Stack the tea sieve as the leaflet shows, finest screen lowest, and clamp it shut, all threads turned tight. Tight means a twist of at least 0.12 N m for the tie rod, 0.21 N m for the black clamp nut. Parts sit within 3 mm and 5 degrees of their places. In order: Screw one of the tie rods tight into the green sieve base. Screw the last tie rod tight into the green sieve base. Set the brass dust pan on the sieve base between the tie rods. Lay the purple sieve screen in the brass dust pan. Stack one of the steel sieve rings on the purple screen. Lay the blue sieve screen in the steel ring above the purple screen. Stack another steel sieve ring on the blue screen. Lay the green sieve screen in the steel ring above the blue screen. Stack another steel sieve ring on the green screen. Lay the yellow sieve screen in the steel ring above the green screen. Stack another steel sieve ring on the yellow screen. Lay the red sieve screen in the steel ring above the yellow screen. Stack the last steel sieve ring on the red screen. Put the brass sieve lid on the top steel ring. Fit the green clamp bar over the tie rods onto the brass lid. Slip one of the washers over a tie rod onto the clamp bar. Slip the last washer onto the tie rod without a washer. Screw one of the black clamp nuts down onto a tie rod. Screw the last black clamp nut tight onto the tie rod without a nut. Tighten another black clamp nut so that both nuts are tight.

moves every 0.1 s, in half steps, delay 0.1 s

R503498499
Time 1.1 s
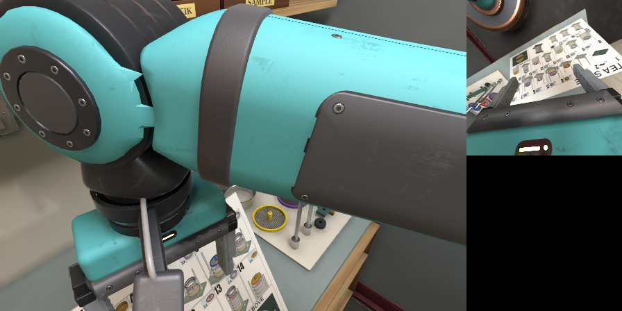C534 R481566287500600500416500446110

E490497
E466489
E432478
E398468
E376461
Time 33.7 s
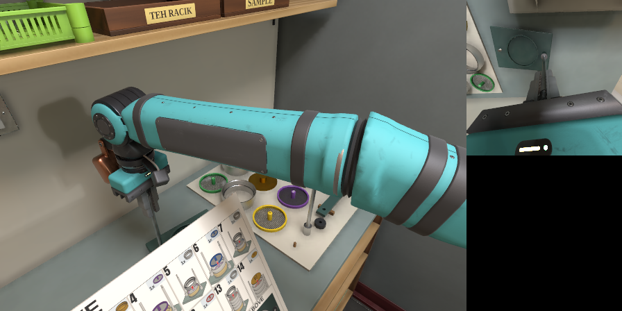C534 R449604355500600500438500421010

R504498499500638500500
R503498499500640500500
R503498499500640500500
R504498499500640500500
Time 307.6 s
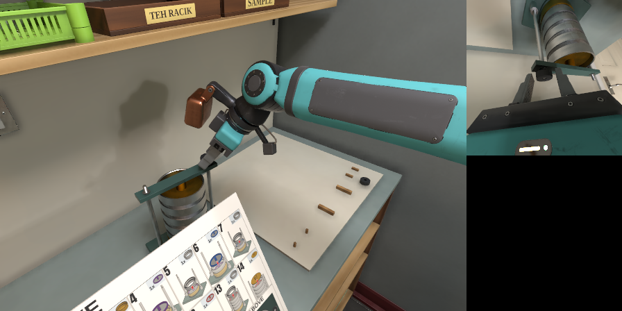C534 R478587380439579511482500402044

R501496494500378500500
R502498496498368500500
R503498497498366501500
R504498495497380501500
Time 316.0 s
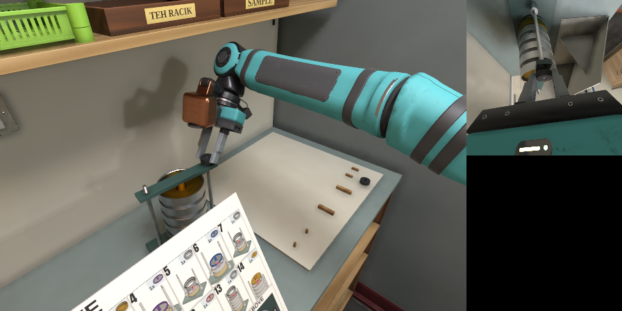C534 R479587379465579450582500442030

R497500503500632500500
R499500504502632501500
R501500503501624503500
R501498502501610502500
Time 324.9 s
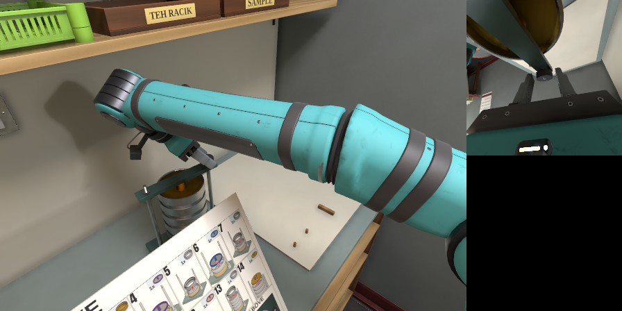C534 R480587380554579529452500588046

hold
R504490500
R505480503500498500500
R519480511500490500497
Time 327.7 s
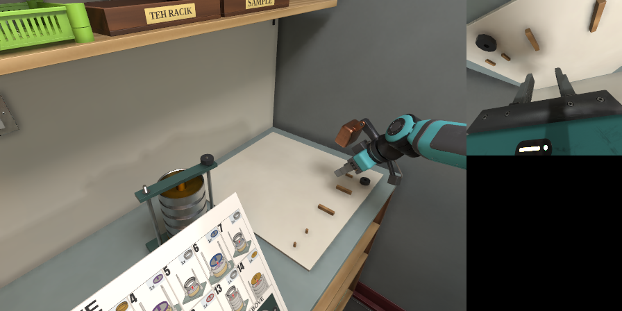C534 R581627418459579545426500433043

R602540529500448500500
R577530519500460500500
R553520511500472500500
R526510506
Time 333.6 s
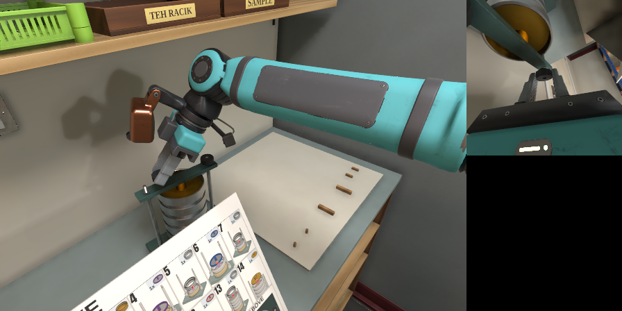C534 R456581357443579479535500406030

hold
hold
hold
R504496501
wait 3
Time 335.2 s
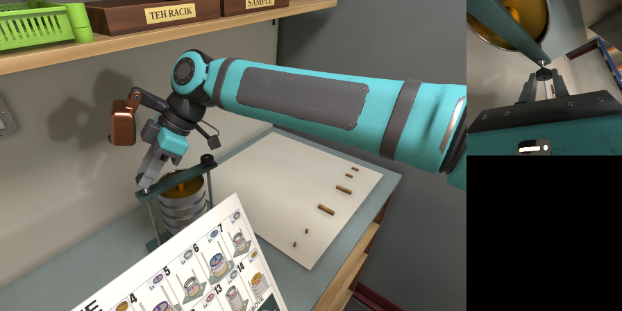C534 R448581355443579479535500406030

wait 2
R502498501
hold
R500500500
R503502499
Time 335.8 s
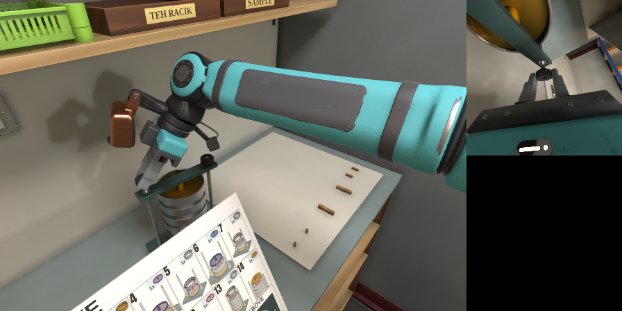C534 R448582355443579479535500406030

R503504499
R503504499
hold
hold
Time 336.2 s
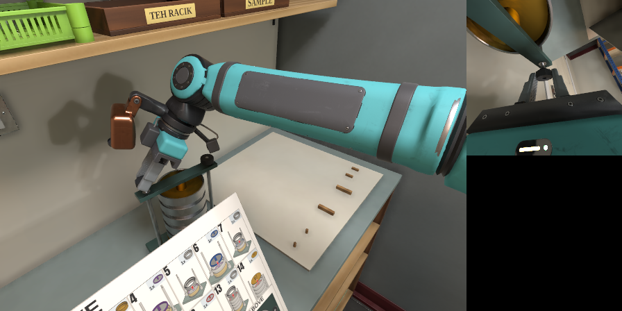C534 R448583355443579479535500406030

hold
R503502499
R503508499
R503512499
R504512500
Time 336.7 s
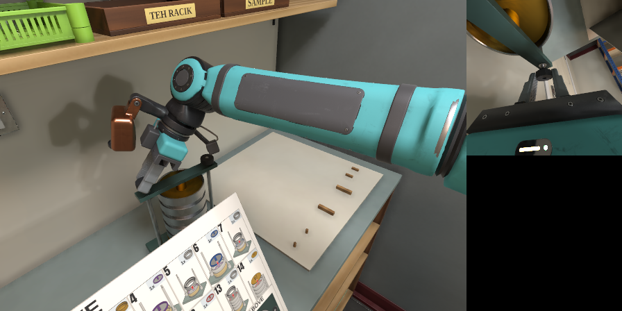C534 R448584355443579479535500406030

R504508500
hold
hold
R502498501500524500500
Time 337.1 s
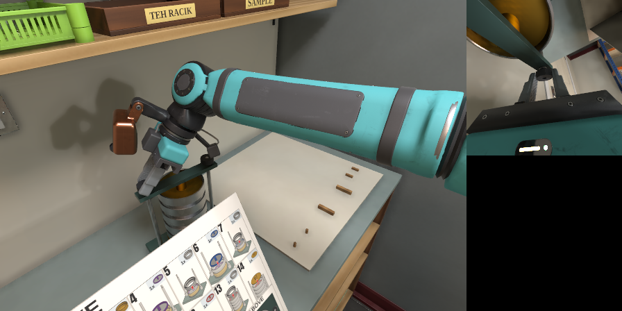C534 R448586355443579479535500406030

R501498503499550502500
R501498503501576503500
R501498502501586502500
R502498502500590502500
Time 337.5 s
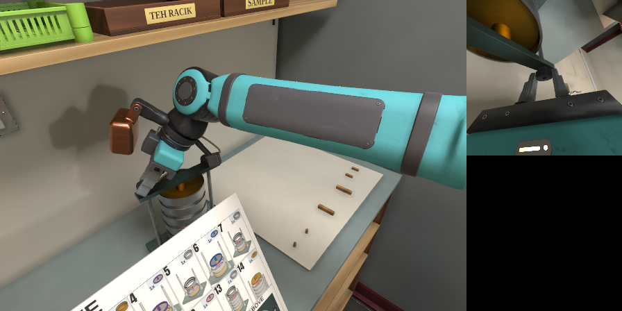C534 R448586355439579496507500400030

R502498502500588502500
R502498502500586502500
R502498501500584500500
R503498503500584500500
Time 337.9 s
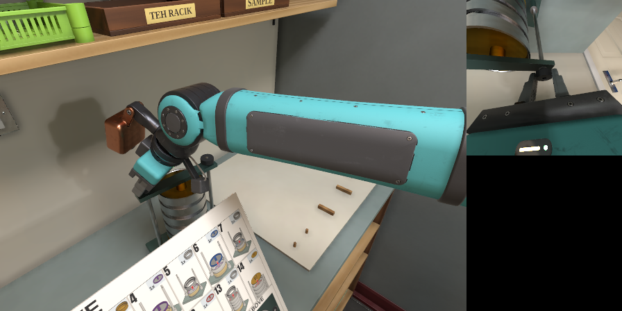C534 R448586356445579527456500410030

R504498503500584500500
R506498501500586500500
R504498502500594500500
R506498502500604500500
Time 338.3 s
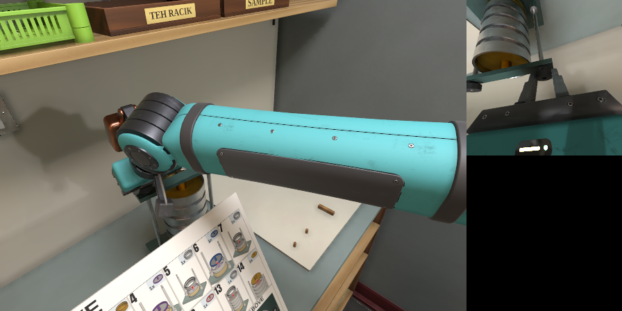C534 R448586356464579550419500442030

R506498501500614500500
R506498500500624500500
R508498500500630500500
R506498498500634500500
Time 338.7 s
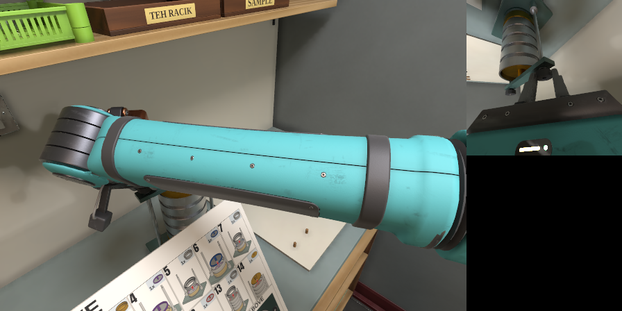C534 R449586357503579561400500505030

R508498497500624500500
R505498496500606500500
R505498497500576500500
R503498497500544500500
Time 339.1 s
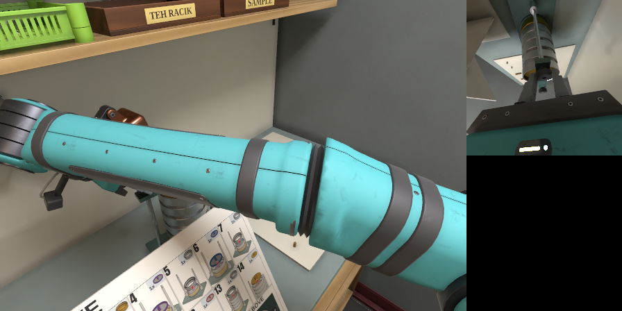C534 R450586356543579543430500571030

R501498499500504500514
R500498500500466500500
R502496501500426500500
R501494501500394500500
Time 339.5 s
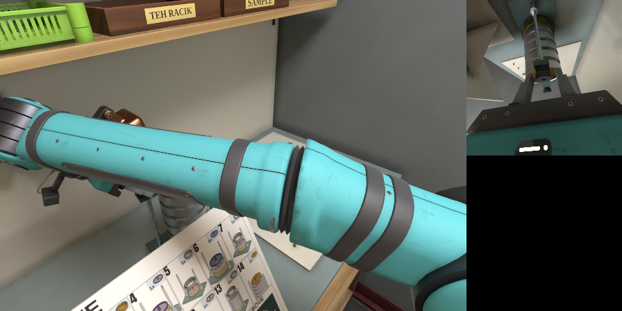C534 R449586356542579545427500568044

R501494502501374502500
R498496501501364502500
R497496499501366502500
R498496496500374502500
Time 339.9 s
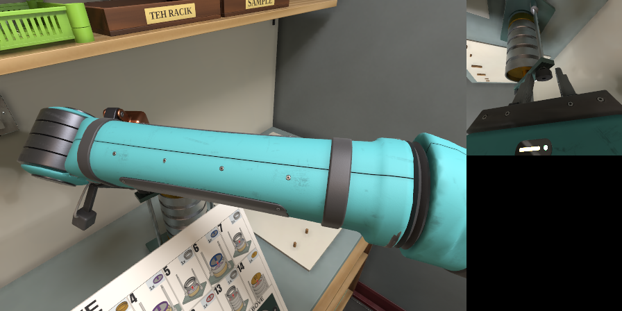C534 R449586357502579561400501503044

R498496496500386504500
R499494496501398504500
R499494497500408504500
R499494497501414503500
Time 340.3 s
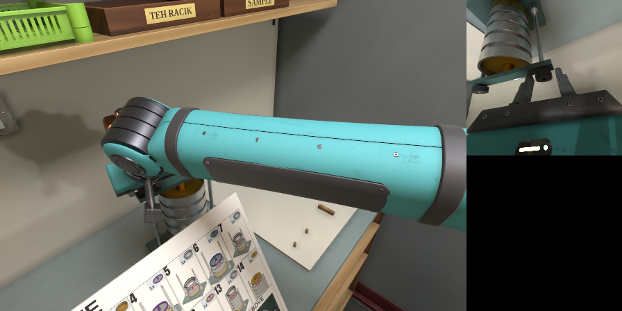C534 R448586356464579549420501440044

R500494497500416503500
R501494499500416503500
R502496499500418503500
R501496497499416503500
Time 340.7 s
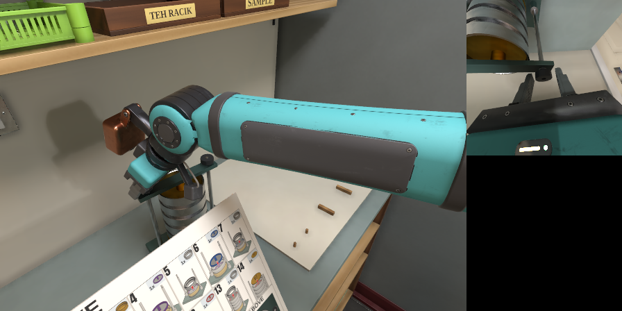C534 R448586356445579526458501409044

R500496496499412503500
R501496496498406501500
R503494496498396500500
R504496494498382500500
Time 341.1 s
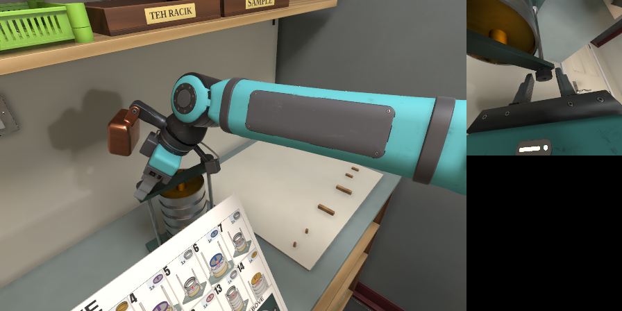C534 R448586355439579496508501400044

R505496495498370502500
R506496496497362501500
R506496497497366501500
R505496497497384500500
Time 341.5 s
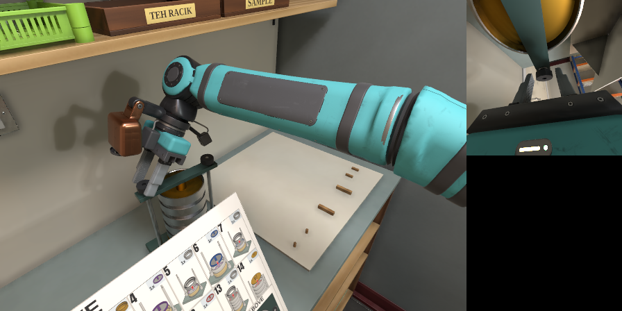C534 R448586354458579456574501433044

R506496498497412500500
R507494496497448499500
R506494498
hold
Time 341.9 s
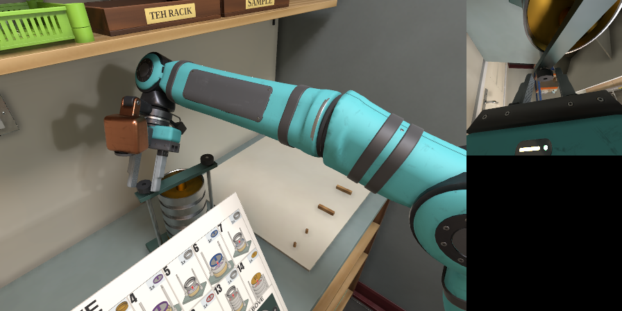C534 R449586354484579441597501475044

hold
hold
hold
R504496499
R506498499500500498477
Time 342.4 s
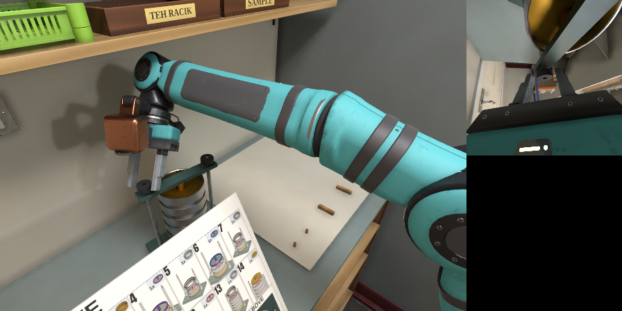C534 R449586354485579440597500476044

hold
hold
hold
R504498499500504500500
R502498500500526500500
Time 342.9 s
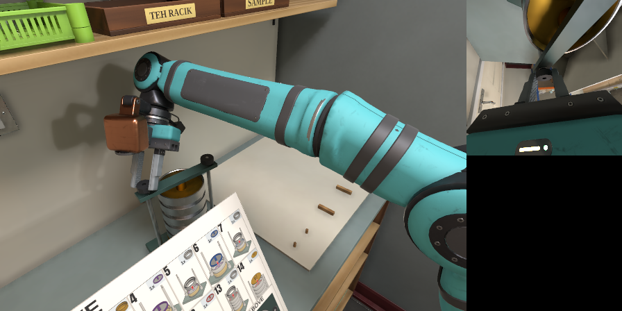C534 R449586354485579440597500476030

R502498500502554500500
R500498500502590499500
R498498501502616499500
R499498503500634500500
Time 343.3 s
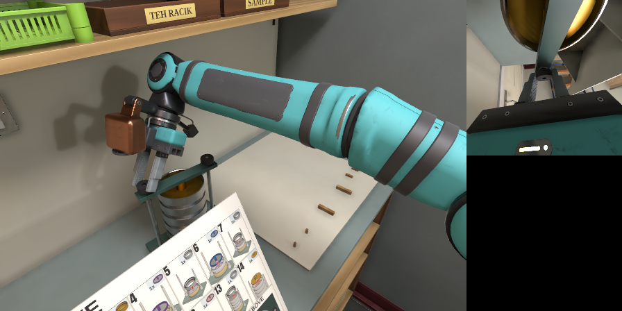C534 R448586354466579449583500445030

R500498503501638502500
R502498504500628503500
R503498504501614503500
R503498503499602502500
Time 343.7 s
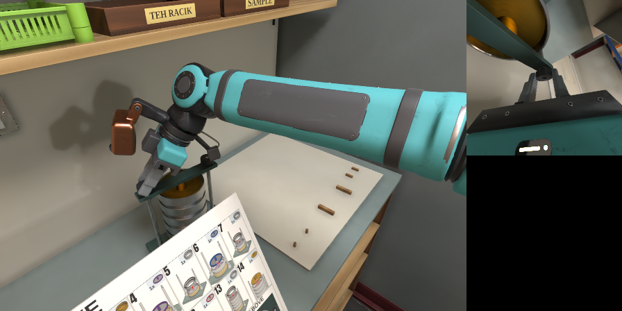C534 R448586355440579488520500402030

R504498502500594500500
R502498502500588500500
R504498501500584500500
R504498501501582502500
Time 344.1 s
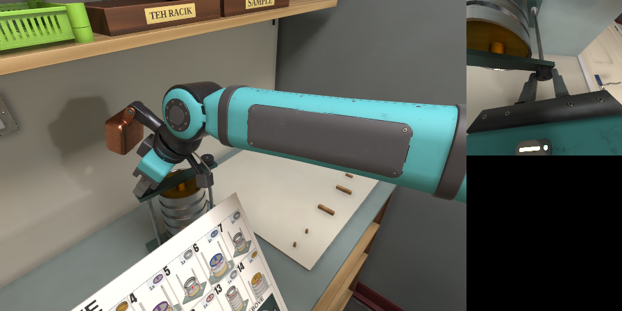C534 R448586356443579521466500406030

R504498500501584502500
R505498501500584500500
R506498501500588500500
R507498501500596500500
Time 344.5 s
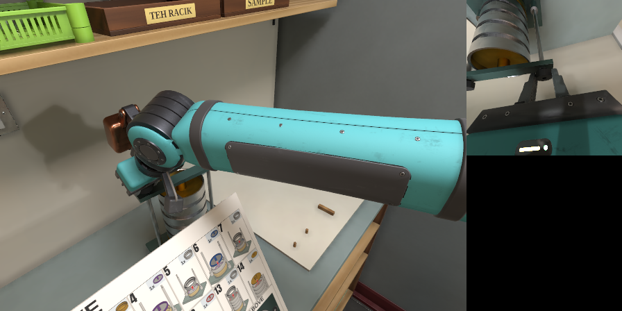C534 R448586356459579546426500433030

R507498501500604500500
R507498500500616500500
R509498499500628500500
R508498500500636500500
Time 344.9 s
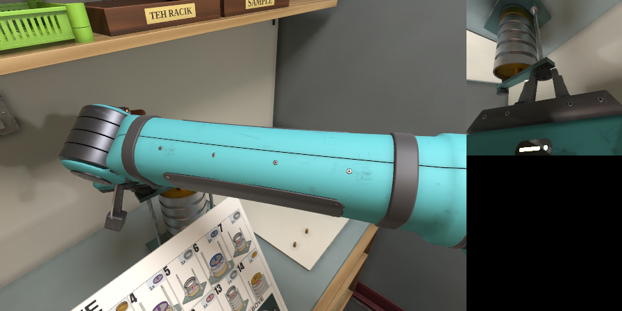C534 R449586357493579561401500489030

R508498498502638500500
R507498497502624500500
R506498498502602499500
R505498497502566499500
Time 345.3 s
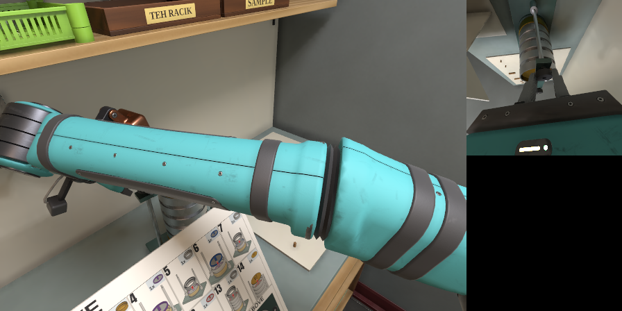C534 R450586356537579549421500561030

R504498499500530500514
R503498500500488500500
R502498501500452500500
R500496500500414500500
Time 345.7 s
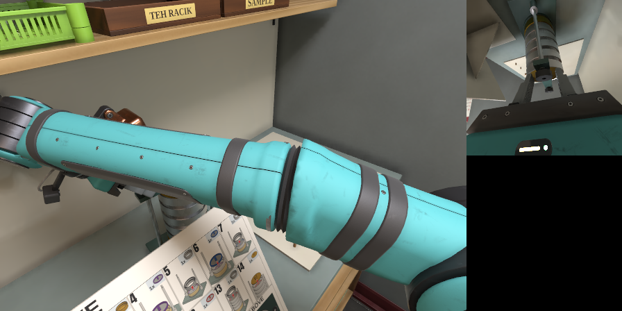C534 R450586356545579543430500572044

R500494500500384500500
R498494501500368500500
R497496499499362503500
R495496497499370502500
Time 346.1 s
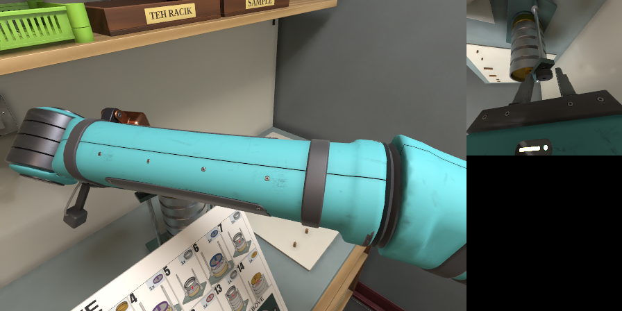C534 R449586357510579561401502515044

R498496496500378504500
R499494496501390504500
R499494497501400504500
R499494497500408504500
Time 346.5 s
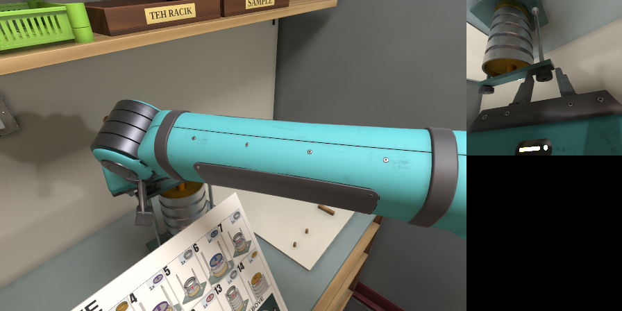C534 R449586356469579552415501447044

R500496497500414503500
R500494497500416503500
R500494497500416503500
R501496497498416501500
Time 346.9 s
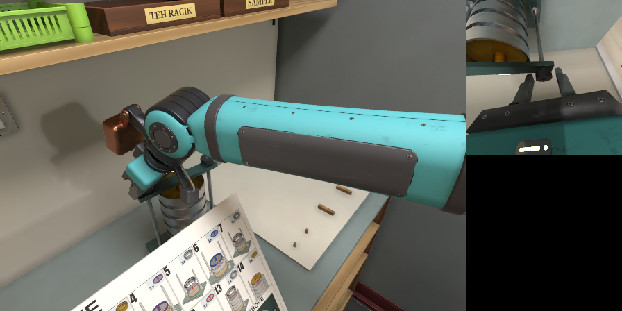C534 R448586356447579530452501412044

R501496497498414501500
R501496497498408501500
R501496496498402502500
R504494494498390502500
